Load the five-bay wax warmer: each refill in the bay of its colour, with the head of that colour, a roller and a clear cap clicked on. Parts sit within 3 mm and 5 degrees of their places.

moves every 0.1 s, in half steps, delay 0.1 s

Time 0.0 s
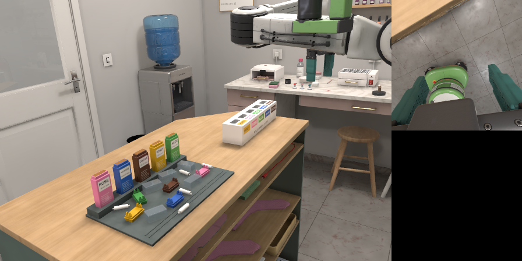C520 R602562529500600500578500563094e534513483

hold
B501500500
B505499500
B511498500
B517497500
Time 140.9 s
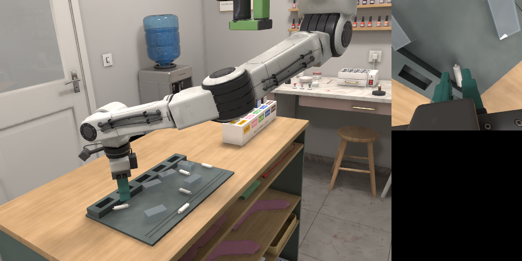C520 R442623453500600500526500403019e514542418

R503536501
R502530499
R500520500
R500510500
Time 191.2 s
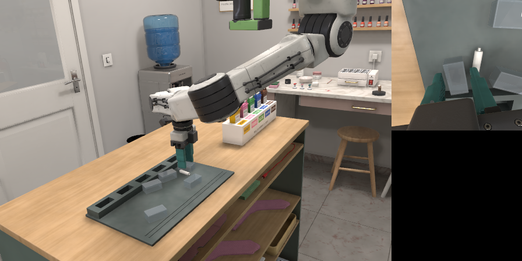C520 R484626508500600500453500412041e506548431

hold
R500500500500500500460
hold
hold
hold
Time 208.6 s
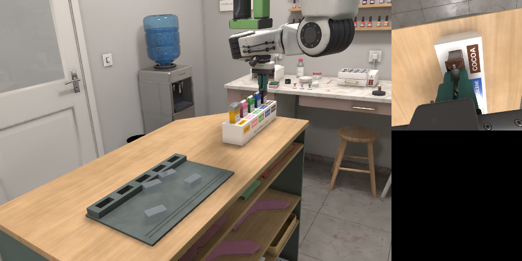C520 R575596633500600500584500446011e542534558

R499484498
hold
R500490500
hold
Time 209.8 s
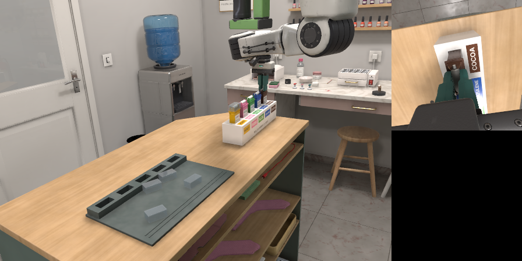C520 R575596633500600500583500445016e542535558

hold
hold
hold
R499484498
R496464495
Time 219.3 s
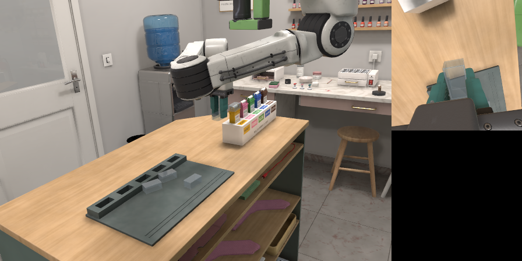C520 R517592536500600500574500433028e495540454

R550472592500492500500e486486616
R552472592502492499500e494482615
R552474592502492499500
R552478592500492500500
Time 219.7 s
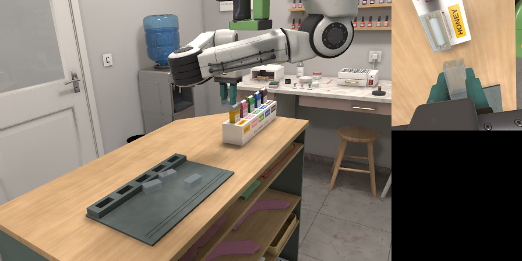C520 R528586555500600500578500437028e492537479

R550482594500492500500
R552488594502492499500
R548502589503492501500
R545518579501492502500e531498582
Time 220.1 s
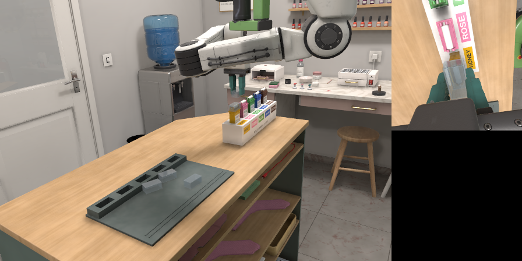C520 R539583575501600500582499442028e495535503

R531528553500494500500
R514530527
R503520507502498499500
hold
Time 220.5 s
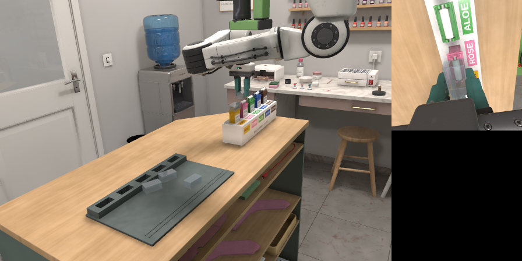C520 R544589585500600500584500445028e501537515

hold
hold
R499504496512502493500
R499508492520504486500
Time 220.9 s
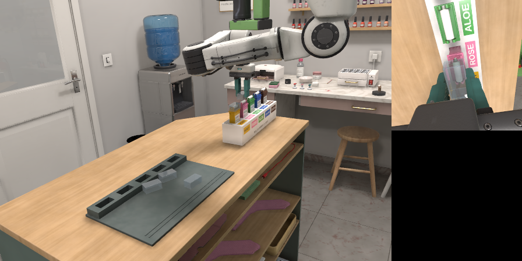C520 R544589585501600501584500445028e501537515

R497510493515502490500
R501510497507500495500
R503508503
R503508503498500501500
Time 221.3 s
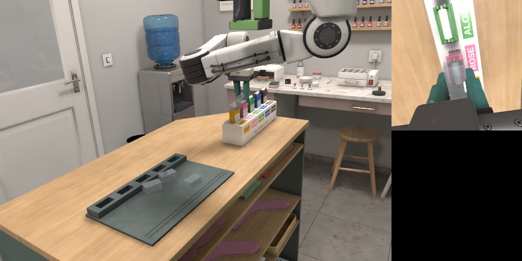C520 R544591584507599510583500444028e498543507

R501508502497500503500
R500510500493500505500
R500510500488500509500
R500510500485500510500
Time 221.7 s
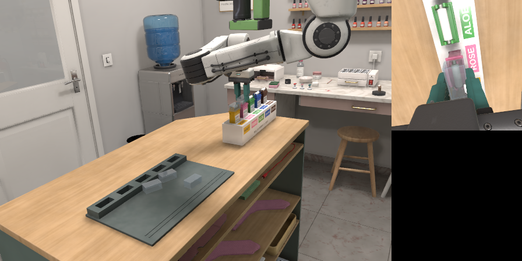C520 R544593584505600507583500444028e499543509

R500512500488500509500
R500516500
R500526500
R499532498
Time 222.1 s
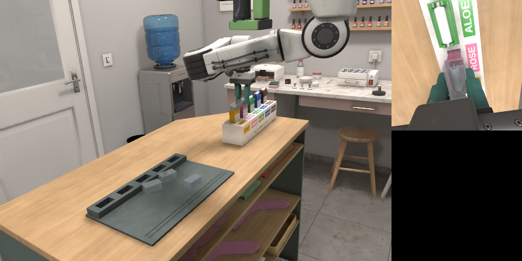C520 R544596585500600500583500444028e501542514

R499534498
R499530498
R499518498
R499504498e497494499
R500492500
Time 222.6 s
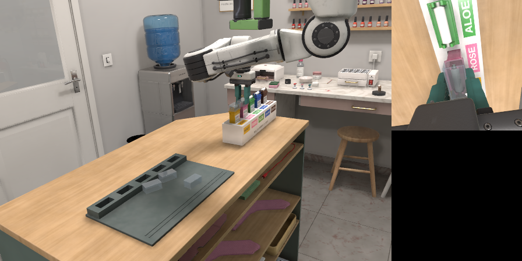C520 R544596585500600500583500444028e501542514

R500484500
R500484500
hold
hold
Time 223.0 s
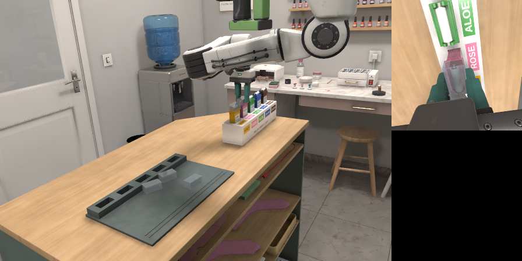C520 R544594585500600500583500444028e501540514

R501504497
R501512497500500500512
R500510500
hold
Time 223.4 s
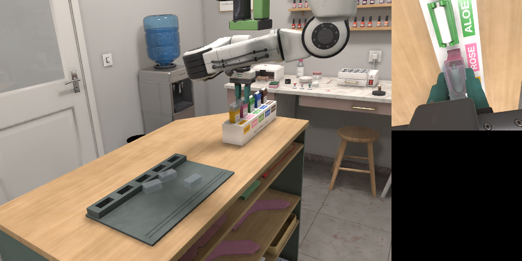C520 R544596585500600500583500444028e501541514

hold
hold
hold
hold
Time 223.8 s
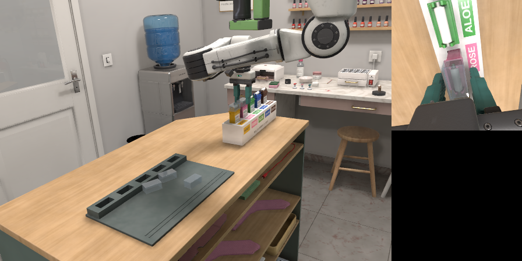C520 R544596585500600500583500444040e501541514

hold
R499482498
R495464493
R478452470500494500500
R458454445500486500521
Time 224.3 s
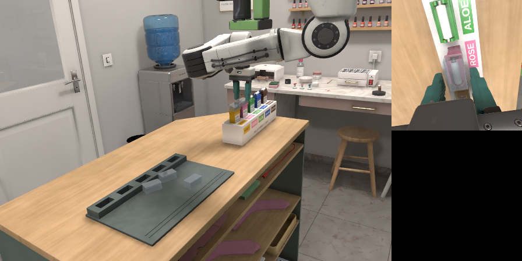C520 R543591583500600500583500445040e500539514

R441472424500480500500e468490414
R435494413499478498500e469498396
R432510410499476498500
R431520413498474501500
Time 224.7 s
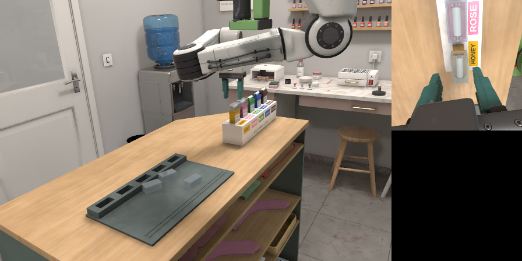C520 R531587567500600501591500458053e494537497

R433524414498474501500
R433526412500476500500e500514387
R433526412500476500500e506510386
R433526412498474501500e513508393
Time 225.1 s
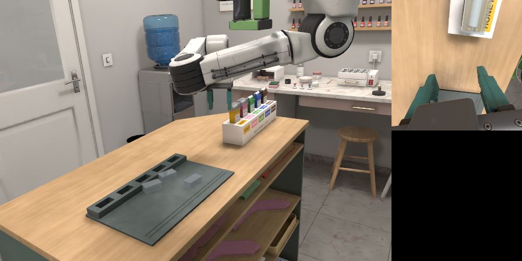C520 R516592549500600501597500475061e492541473

R433526414498474501500
R433526412500476500500
R431524413500476500500
R433526412500474500500
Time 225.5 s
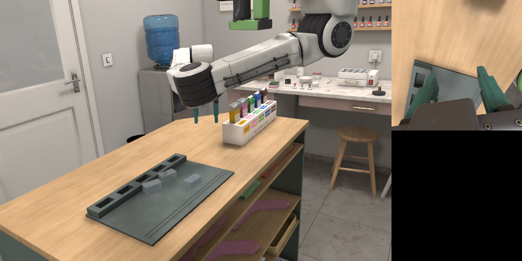C520 R502597530500600500600500493061e497544450

R433526414498474501500e534504421
R433526414498476501500e535502429
R431524413500476500500e537502435
R433526412500474500500e538506441
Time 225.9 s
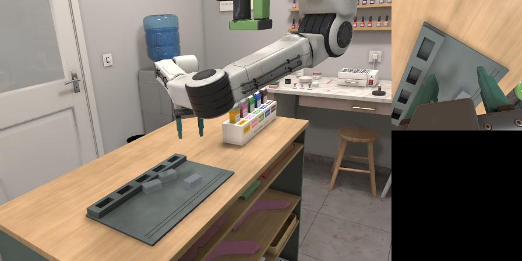C520 R487603512500600500599500512061e504546433

R433526412500474500500e535506451
R433526414500476500500e533508458
R433526414498476501500e529504463
R434530416499474503500e525506471
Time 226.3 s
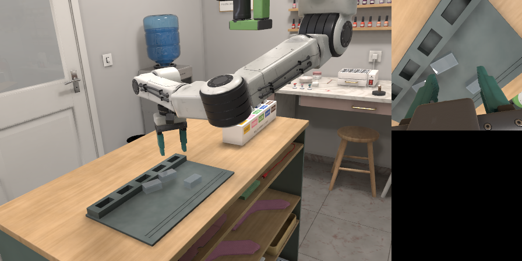C520 R473609493501600500595499530061e512547421

R437538419501474502500e522510479
R444542425500476500500
R461540448500484500500
R479534472498490501500
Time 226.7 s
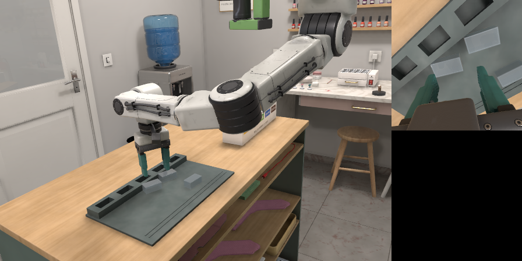C520 R460617476501600500588499547061e517549417

R492520490498494501500
hold
R500500500
hold
hold
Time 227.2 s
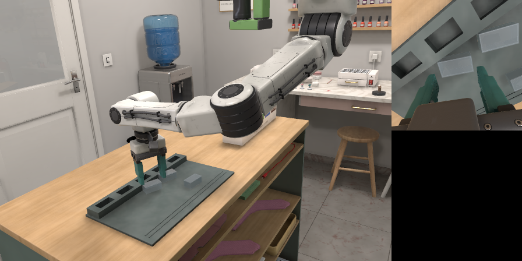C520 R459621474500600500587500550061e517551417

R501508502500498500500
R500518504500496500500
R500528504500496500500
R501532502
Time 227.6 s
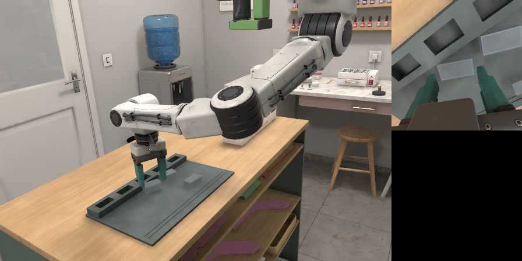C520 R458623475500600500586500551061e517553418

R502528499
R500518500
R500508500
hold
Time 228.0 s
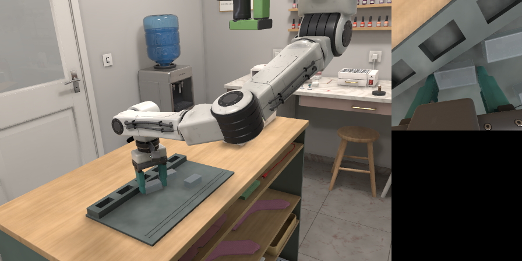C520 R459629475500600500586500552061e518556419

R500500500
R500500500501500502460
R500500500501500502460
R500500500500500500460
hold
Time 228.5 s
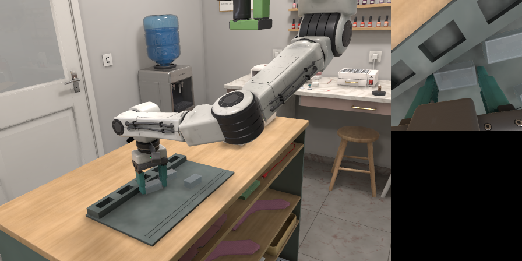C520 R458629475500600500586500552061e518556419

hold
R502498499500500500490
R502498499500500500490
R500498500500500500490
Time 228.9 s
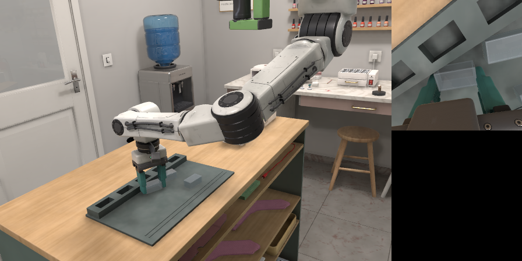C520 R459629475500600500586500552055e518556419

hold
R500500500
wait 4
R500482500
R501462502
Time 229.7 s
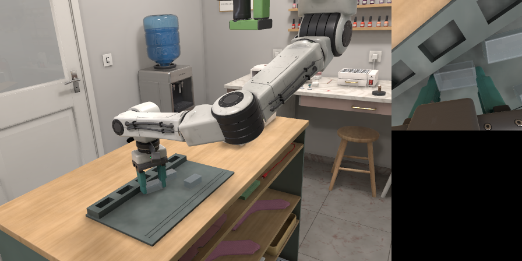C520 R459629475500600500586500552054e518556419

R505432507e493464488
R511410513e490452485
R519398523e488450490
R529402536e486456497
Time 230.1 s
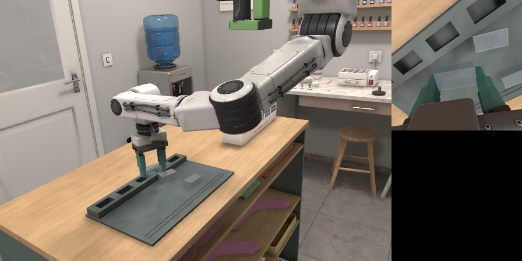C520 R460613477499600500586501552054e517549417

R538410550500498500500e482460504
R549422561499496498500e479468512
R554434569499492498500e475474520
R559446576502490499500e473482530
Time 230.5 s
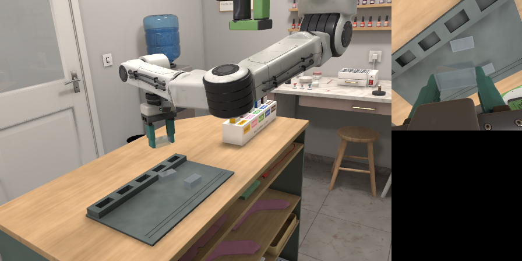C520 R469595488500600500584500554054e513541417

R563458581502492499500
R565468582500492500500
R568476585499490498500
R569480587499490498500e461496566
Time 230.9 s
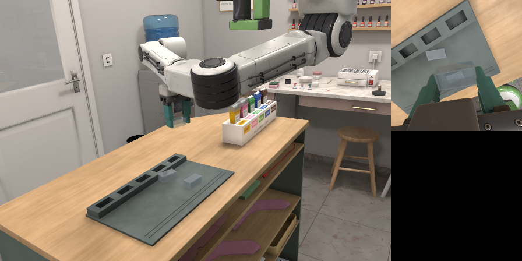C520 R484586507500600500580500560054e505538428

R567486588500490500500e460478564
R567492586502490499500e461464572
R569496587502492499500e464480575
R569498587502492499500e469498589
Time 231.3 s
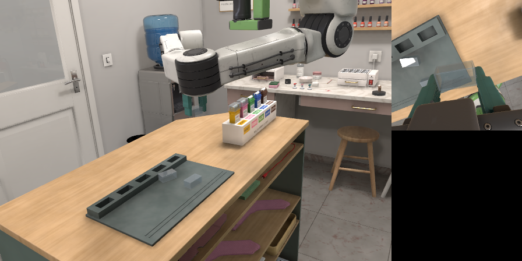C520 R496584523500600500576500565054e498534439

R569500587500490500500e473504598
R569502587500490500500
R569504587500490500500
R567502588502490499500
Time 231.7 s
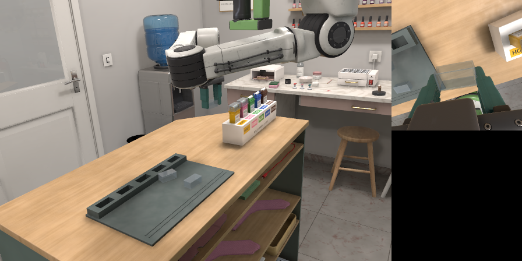C520 R511584542500600499571501570054e492534460

R567502588502492499500e497500610
R569502587500492500500
R569502587500490500500
R569502587502490499500
